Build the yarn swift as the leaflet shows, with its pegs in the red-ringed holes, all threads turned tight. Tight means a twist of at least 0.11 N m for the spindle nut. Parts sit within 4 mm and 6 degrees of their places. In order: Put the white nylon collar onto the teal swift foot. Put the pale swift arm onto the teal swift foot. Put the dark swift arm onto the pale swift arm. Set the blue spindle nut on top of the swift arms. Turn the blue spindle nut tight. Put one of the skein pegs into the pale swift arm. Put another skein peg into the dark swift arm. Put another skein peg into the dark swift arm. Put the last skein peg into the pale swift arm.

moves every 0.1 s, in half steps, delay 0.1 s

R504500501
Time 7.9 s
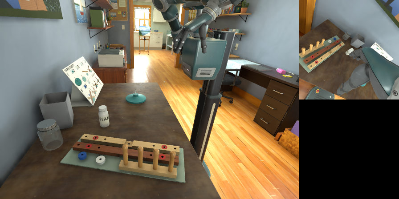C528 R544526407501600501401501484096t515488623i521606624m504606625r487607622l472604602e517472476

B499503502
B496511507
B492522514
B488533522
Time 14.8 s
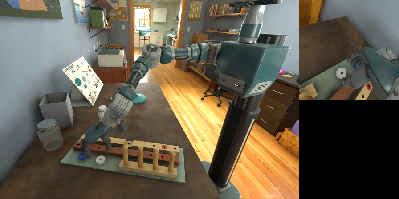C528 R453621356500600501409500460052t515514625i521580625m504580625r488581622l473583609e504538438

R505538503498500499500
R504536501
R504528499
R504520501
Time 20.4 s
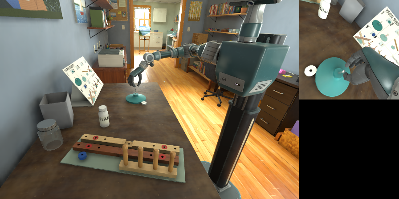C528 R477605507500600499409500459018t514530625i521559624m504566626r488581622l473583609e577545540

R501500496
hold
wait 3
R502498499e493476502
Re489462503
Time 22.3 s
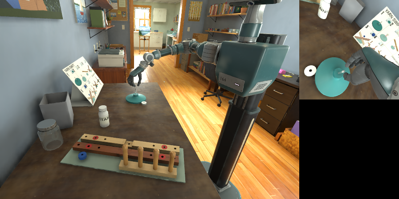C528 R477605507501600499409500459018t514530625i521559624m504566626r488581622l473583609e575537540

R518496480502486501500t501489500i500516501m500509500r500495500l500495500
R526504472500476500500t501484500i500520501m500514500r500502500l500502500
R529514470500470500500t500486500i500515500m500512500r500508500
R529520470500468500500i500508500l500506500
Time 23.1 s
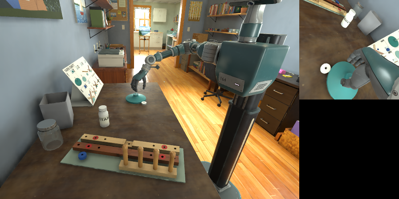C528 R485609499500600499426499433055t515512625i521582625m504581626r488582622l472584610e576538540

R527524470500466500500
R526526472500468500500
R524528473498470499500
R520526480498478499500e488514497
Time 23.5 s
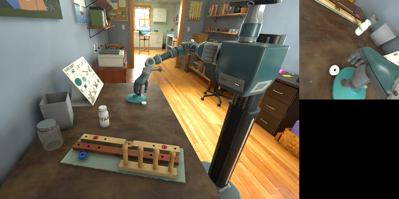C528 R491615492500600499447499415056t515511625i521582625m504582626r488582622l472584610e574539540

R512522487500486500500e490512497
R507512496500492500500e492504498
hold
R502500499
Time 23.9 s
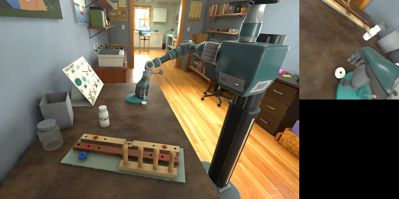C528 R493620489500600499458499409056t515511625i521582625m504582626r488582622l472584610e572541539

hold
R502502499
R502516499
R502532499
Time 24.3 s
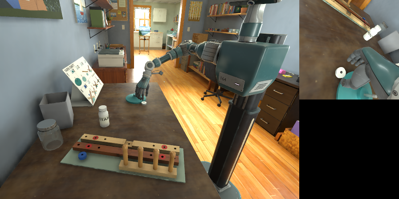C528 R493620489500600498458499409056t515511625i521582625m504582626r488582622l472584610e572541539

R502540499
R502540499e472492495
R502532501e474488495
R502524501e480488497
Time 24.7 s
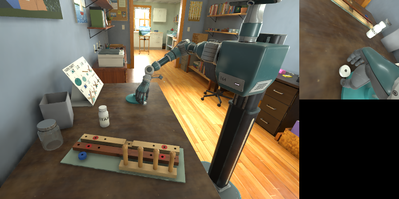C528 R493629489501600498458499409056t515511625i521582625m504582626r488582622l472584610e567540538

R502512499
hold
hold
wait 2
Rt502516500i500490500m500490500
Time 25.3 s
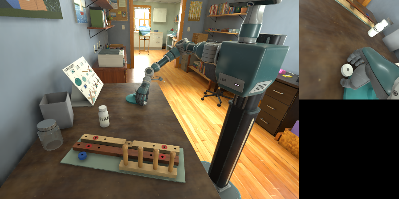C528 R493632489500600498458499409056t515511625i521582625m504582626r488582622l472584610e565539538

Rt502519500
Rt502516500i500490500m500490500
Ri500491500m500492500
Rt501508499i500491500m500490499
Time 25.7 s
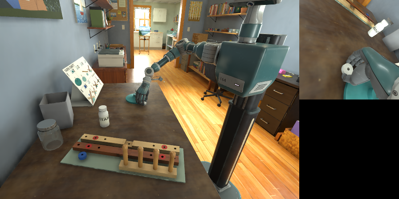C528 R493632489500600498458499409032t517525625i521573626m504573626r488582622l472584610e565539538

Rt501512497i500490499m500489498
Rt501514497i499489498m500490498
Rt500515497
Rt500518496
Rt499521495
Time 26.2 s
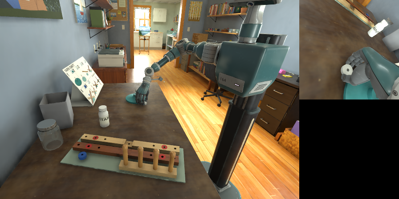C528 R493632489500600498458499409030t517523626i521569626m503568627r488582622l472584610e565539538

hold
hold
R502482499
R502462499
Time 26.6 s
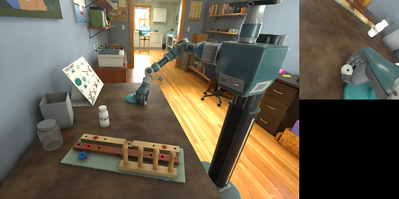C528 R493631489500600498458499409030t516524626i521569626m503569627r488582622l472584610e565539538

R501442498499502502500
R498430501500506500500
R489420510500510500500
R478416519500514500500
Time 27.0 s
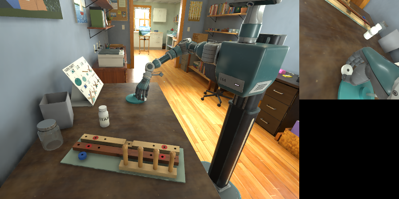C528 R493621490500600498456498410030t516524626i521569626m503569627r488582622l472584610e570538539

R465428536500514500500e510506501
R452444549500514500500
R445464558500514500500
R446482556500512500500
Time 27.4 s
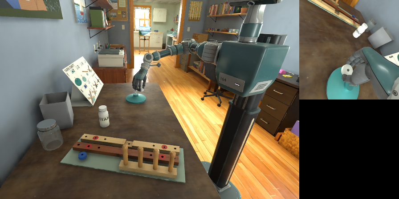C528 R488607496500600498449498414030t516524626i521569626m503569627r488582622l472584610e573538540

R459498543502510501500
R474506526502506501500
R491506512
R498502501
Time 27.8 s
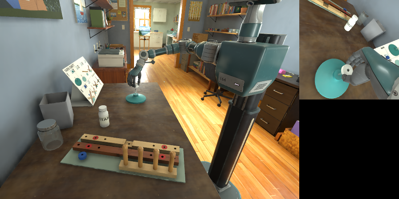C528 R477604507500600498442499419030t516524626i521569626m503569627r488582622l472584610e568537539

hold
hold
R505506497503500505500
R507512496504500507500
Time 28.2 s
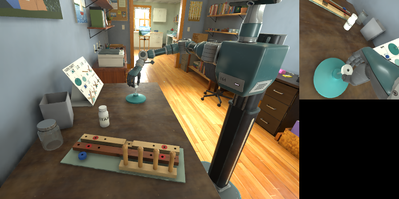C528 R476605507500600498442499419030t516524626i521569626m503569627r488582622l472584610e567537539

R507512498505500505500
R505506497501500502500
R502502499
R502500499
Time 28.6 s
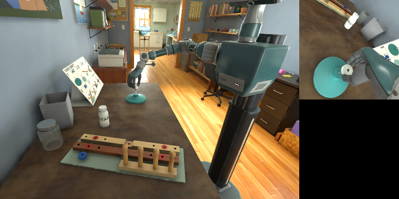C528 R477607507496600501442498419030t516524626i521569626m503569627r488582622l472584610e569537539

hold
hold
R502500499
R502504499
R502508499
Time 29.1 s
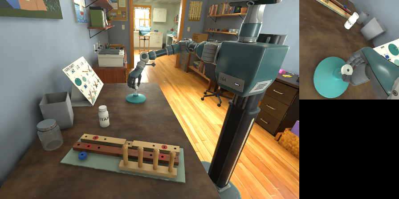C528 R477608507496600501442498419030t516524626i521569626m503569627r488582622l472584610e569537539

R502510499
R502512499
R502512499
R502510499
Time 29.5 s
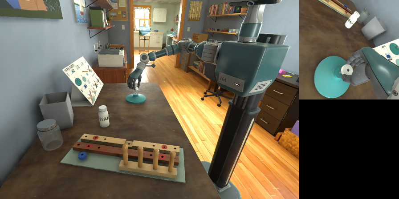C528 R477610507496600501441498419030t516524626i521569626m503569627r488582622l472584610e568537539

R502508499
R502506499
R502504499
hold
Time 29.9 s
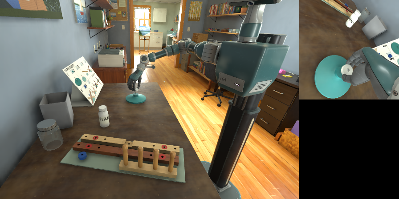C528 R477612507496600501442498419030t516524626i521569626m503569627r488582622l472584610e567537539

hold
hold
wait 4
R502508499
R502518499
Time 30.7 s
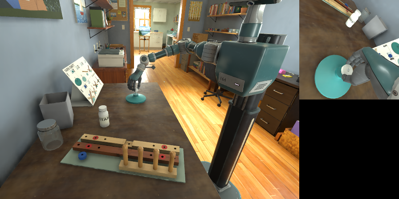C528 R477613507496600501441498419030t516524626i521569626m503569627r488582622l472584610e567537539

R502524499
R504524499
R502520499
R502514499
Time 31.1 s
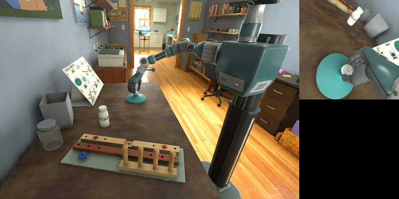C528 R477618507496600500441498419030t516524626i521569626m503569627r488582622l472584610e566538538

R502508499
hold
hold
hold
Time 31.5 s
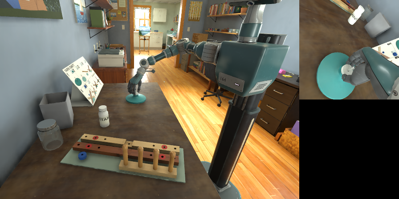C528 R477620507496600500441498419030t516524626i521569626m503569627r488582622l472584610e565538538

Rt499484499i500511500m500510500
Rt499476498
Rt500475498i499511500m500510500
Rt500488498i500507499m500507499
